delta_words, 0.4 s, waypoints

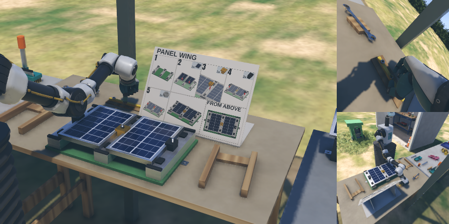R -165 790 1590, 0 100 0, -4 0 100, 13, tips 17 27 107, 17 67 108, 6 43 74, -10 40 66, -22 39 59. Base. Camera 811, 1 47 88, 100 -2 0

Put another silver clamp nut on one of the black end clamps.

R down 5 away 1 open 1t500500500i500500500m500500499r500500500l500500499 B500500501
